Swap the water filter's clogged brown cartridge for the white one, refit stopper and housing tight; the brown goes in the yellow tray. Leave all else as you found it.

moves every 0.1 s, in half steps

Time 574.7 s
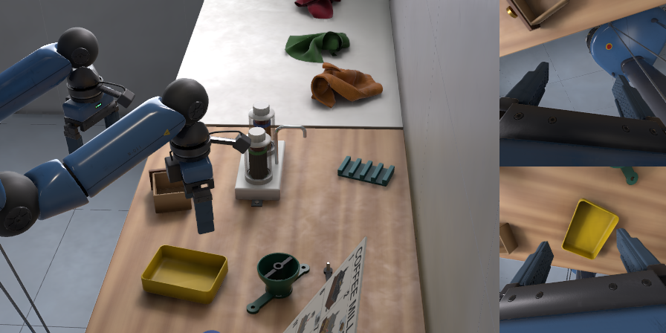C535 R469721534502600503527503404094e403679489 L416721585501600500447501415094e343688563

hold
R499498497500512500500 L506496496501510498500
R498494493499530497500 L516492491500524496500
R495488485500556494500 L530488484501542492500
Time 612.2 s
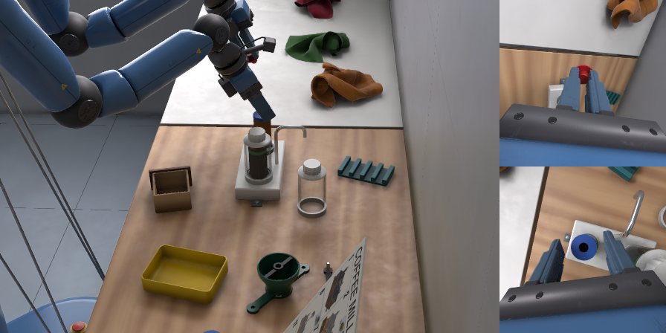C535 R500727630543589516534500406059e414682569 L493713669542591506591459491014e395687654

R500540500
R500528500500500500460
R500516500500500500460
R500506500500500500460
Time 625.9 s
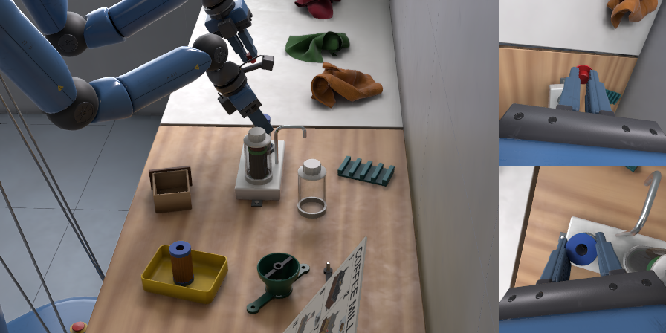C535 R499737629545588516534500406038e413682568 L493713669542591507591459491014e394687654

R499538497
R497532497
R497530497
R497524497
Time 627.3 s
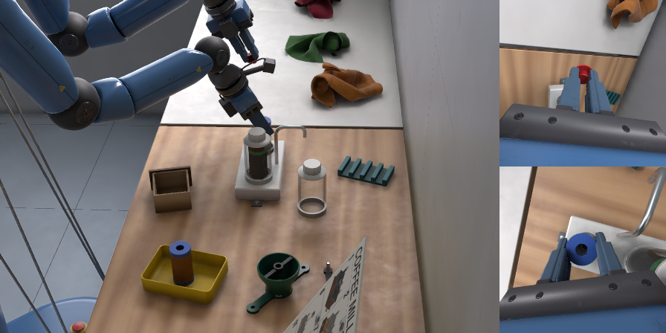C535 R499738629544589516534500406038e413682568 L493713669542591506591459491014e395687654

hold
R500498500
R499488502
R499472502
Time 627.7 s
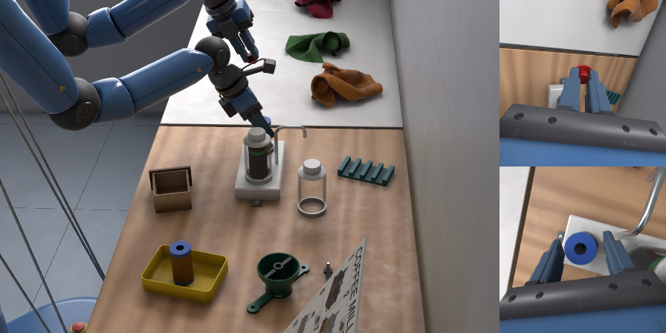C535 R499737629543589516534500406058e413682568 L493713669542591506591459491014e395687654

R500448500
R501424498
R508424484500504506500 L501500492499500502500
R521450459499508513500 L502504479500504506500
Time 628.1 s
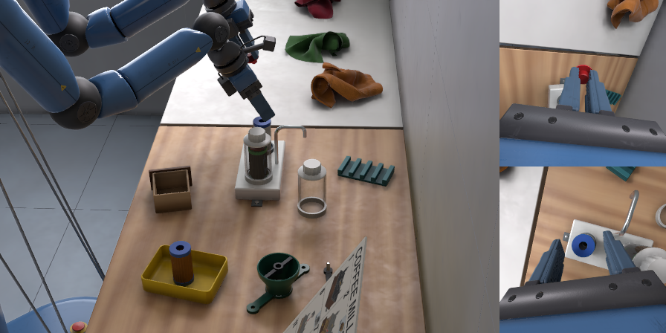C535 R500723627542590515533501405058e414682569 L493713668541591506591459491014e395687654

R536478430498516521500 L507510455503510514500
R547496407497522529500 L510514426504514523500
R557500393498526532500 L514518404501518530500
R556502389496528533500 L514520394499522534500
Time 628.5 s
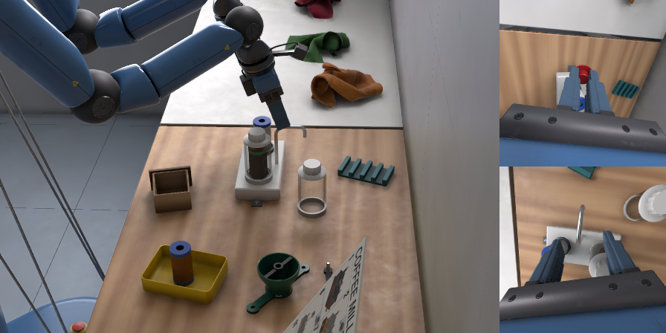C535 R509720609525596509517505402058e425677566 L495716654526596504595475481014e403684650

R556500391494526532500 L514518394498524532500
R551498398493526529500 L511516401497522529500
R540498415493522523500 L508512419497518525500
R527498442493514517500 L504508446497512518500
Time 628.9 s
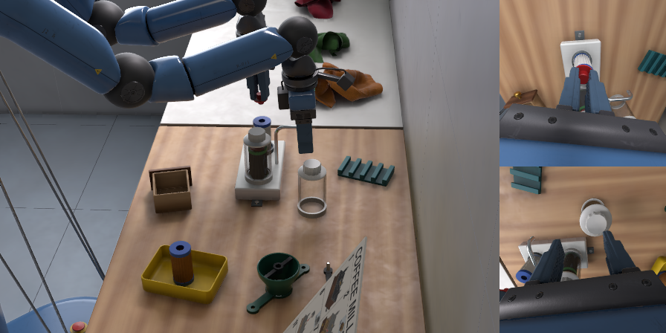C535 R521720586504600502497502400058e442667561 L498720632504600501594496465014e417676642

R514498469496508509500 L501504470498508510500
R504496489
R500498500 L498498499498500499500
hold
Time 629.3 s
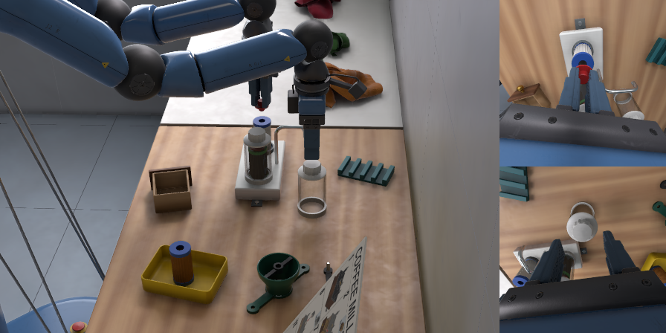C535 R523720582500600501494501400058e446663560 L498721628500600500593500462014e420674641

L499500502
hold
L500502500
L500510500
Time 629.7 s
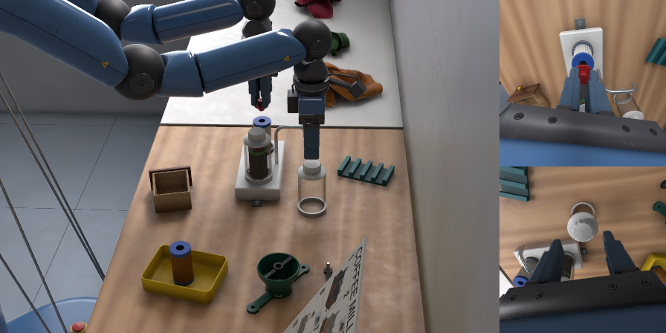C535 R523720582500600500494500400058e446663560 L498721629500600500593500462014e420674641

L500520500
L500526500
L500528500
L500526500
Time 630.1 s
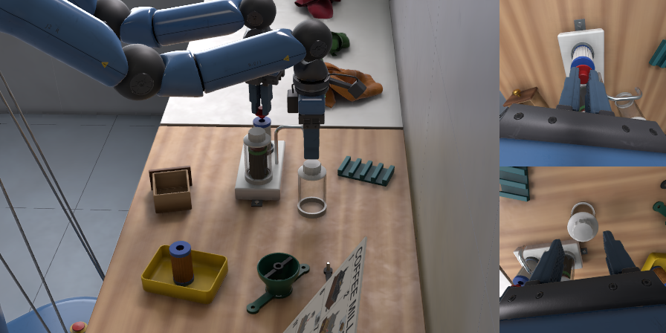C535 R523720582500600500494500400058e446663560 L498726629500600500593500462014e419674641

L500522500
L500520500
L497522501
L499526502
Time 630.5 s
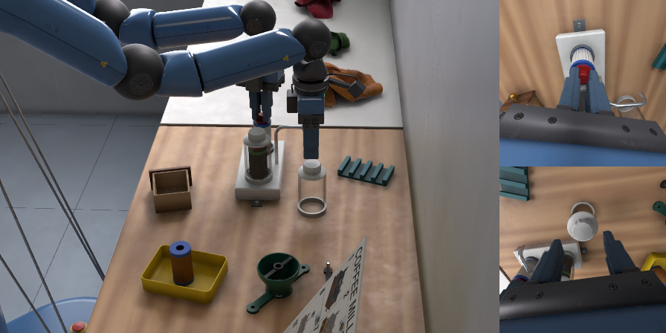C535 R522720582500600500494500400058e446663560 L498730628500600500593500462014e419674641

R502502501 L499526502
R504516501 L499526502
R506530502
R506542502 L499520502
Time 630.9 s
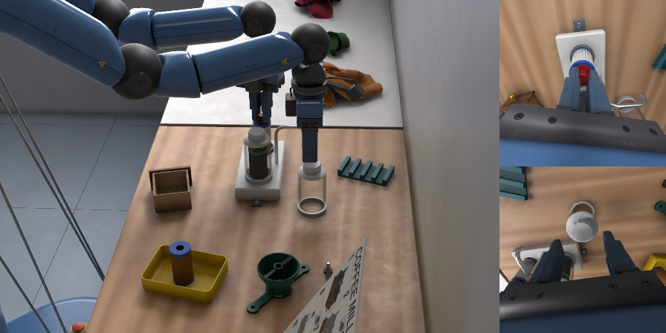C535 R522723582500600500494501400058e446663560 L498730628500600500593500462014e420674641

R506546500 L499512502
R504542500 L499504502
R502532501498502499460 L499498502
R499518502498500499460
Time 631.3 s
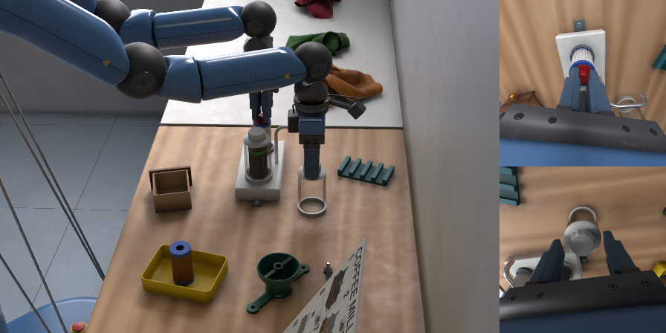C535 R523732582500600500493500400058e446662561 L498730628500600500593500462014e419674641

R499504502500500500460 L499496502
hold
R498500499500500500460
R498500499500500500462
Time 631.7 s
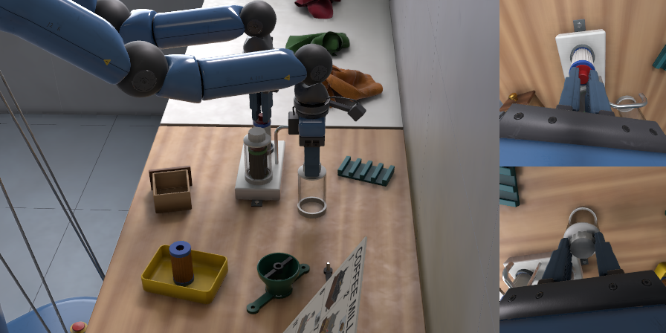C535 R523733582500600500493500400035e447662561 L498730629500600499593500462014e419674641

hold
hold
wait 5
L500504500
L500510500
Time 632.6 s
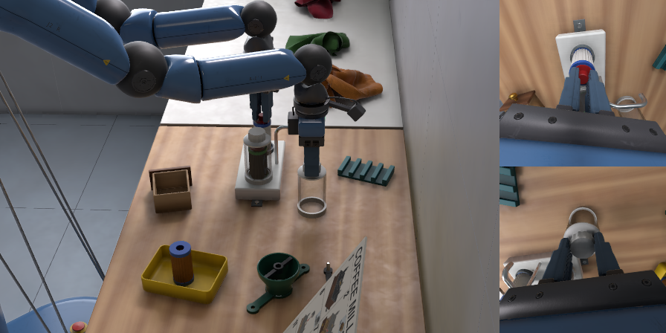C535 R523733582500600500493500400035e446662561 L498730629500600500593500462014e419674641

L498518499
R500500500 L497524501
hold
hold
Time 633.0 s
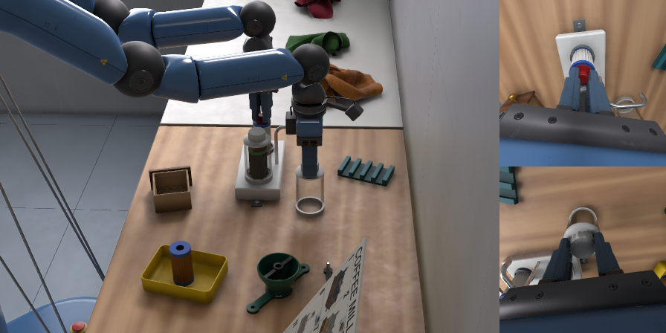C535 R522732582500600500493500400035e446662561 L498730628501600500593500462014e420674641

L499514502
L499506502
L499504502
hold
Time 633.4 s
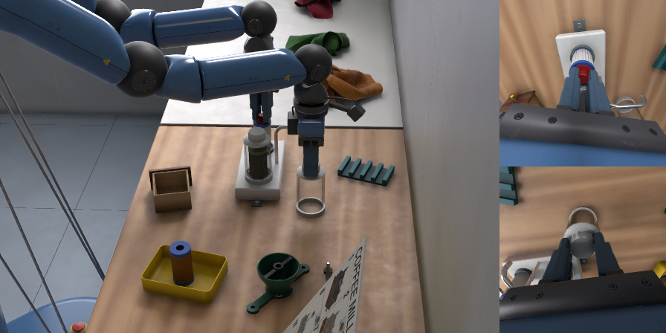C535 R522733582499600500493500400035e447662561 L498730629500600500593500462014e419674641

hold
L498504499501500498524
hold
L500504500500500500500
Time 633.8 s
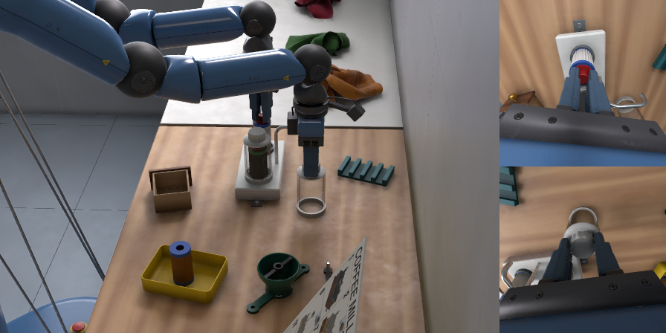C535 R522733582500600500493500400035e446662561 L498730629500600500593500462020e419674641

hold
hold
hold
R500490500 L498490499
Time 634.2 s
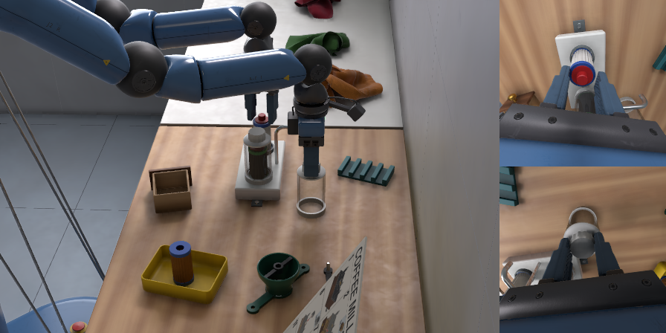C535 R522732582500600500493500400035e446662561 L498730629500600500593500462038e419674641

R499474502 L498476499
R499446504501498498500 L493458502501500498500
R494414509 L483444504500500496500
R484396524505494493500 L460450508499498491537
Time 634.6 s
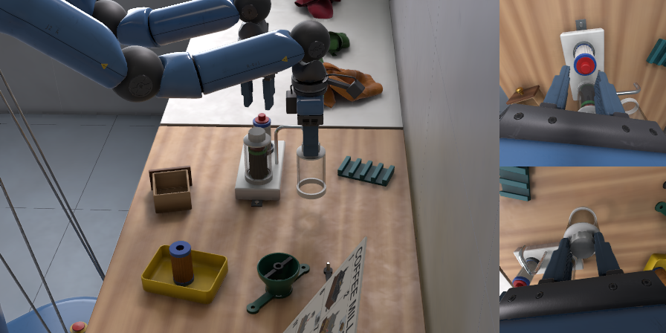C535 R522718584502600501494501400035e445664561 L496720629503600500593497463038e417676641

R471396547510490487500 L429470517498498484500
R461406566512486479500 L405484523498498478500
R455414581513482473500 L393488527497496475500
R452424584514482471500 L390488528497496475500
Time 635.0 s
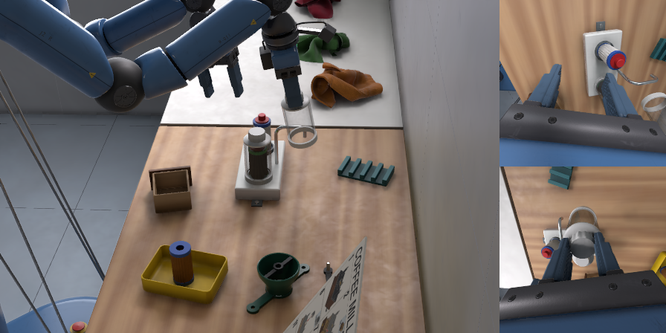C535 R514698599519598511507510401035e436671564 L475716634520598498592480465068e394687645

R456432579515482472500 L390490528497498475500
R462458565509484482500 L394490525497498475500
R468500548499488497500 L399490523496496477500
R469528540492490510500 L418490517498496482500
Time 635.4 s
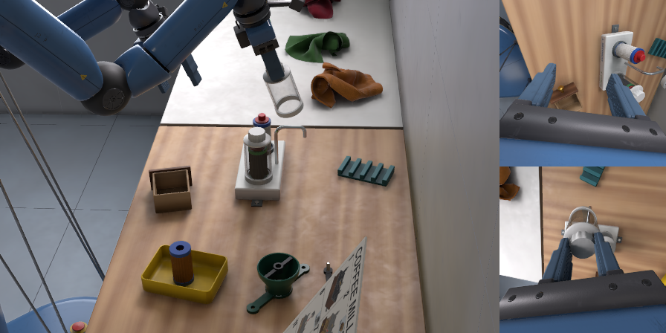C535 R505693612526595517519512403035e429675568 L452714640538593496587463468075e361691650

R462538543490486513500 L445494513499498487500
R454532551492484510500 L471498508
R448520555492482503500
R460520547492482503500 L498500499500500500500
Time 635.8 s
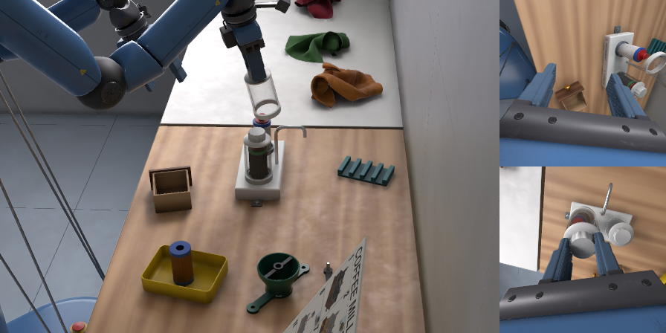C535 R495699623519597513531507405035e425675573 L447713641542591496586459468075e349690651

R484534530490484509500
R504548517489486513500 L500500500
R513554511490488513500
R513554510490490513500
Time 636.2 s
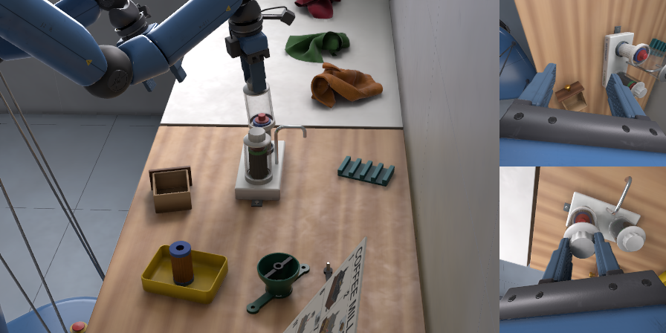C535 R496708627509599507539503408035e428671577 L447713641542591496586459468075e349690651

R513554510489490513500
R510550508492492510500
R505542504496496505500
R502532501
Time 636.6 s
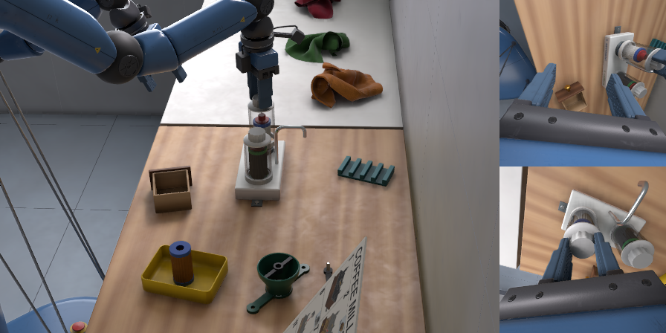C535 R498721629501600501544500410035e433666580 L447713641542591496586459468075e349690651

R500522500500500500500
R498512499
hold
R500500500
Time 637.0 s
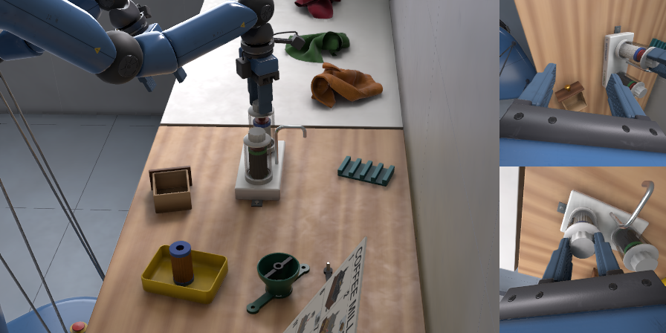C535 R498723629501600501544500410035e433666580 L447713641542591496586459468075e349690651

hold
hold
R498498499500528500500
R500498500500562500500
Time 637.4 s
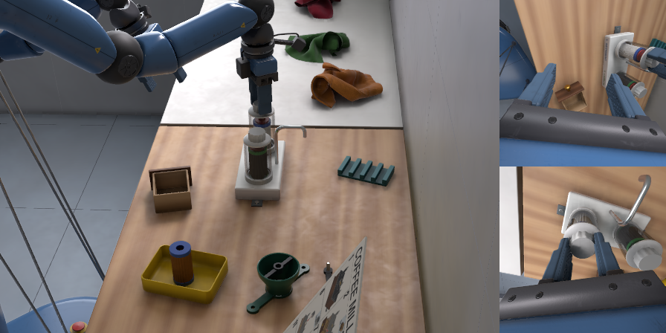C535 R498723629501600501530500404035e433666580 L447713641542591496586459468075e349690651

R500498500500590500500
R500498500500608500500
R500498500500616500500
R498498499500618500500
